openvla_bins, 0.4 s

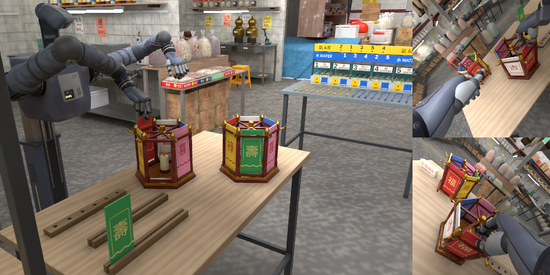R -260 -84 1426, 7 95 31, 84 11 -54, 0, tips 15 41 124, 24 55 125, 6 55 125, -10 43 56, -22 41 51. L -156 -280 1660, 1 94 34, -61 -26 74, 0, tips 64 -96 80, 22 -63 93, 5 -64 98, -12 -60 93, -30 -54 80. Base. Camera 652, -1 -94 -34

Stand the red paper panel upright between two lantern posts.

128 131 129 128 128 128 0 128 128 128 128 128 128 128 128 128 128 128 128 128 128 128 128 128 128 128 128 128 0 128 128 128 128 128 128 128 128 128 128 128 128 128 128 128 128 128 128
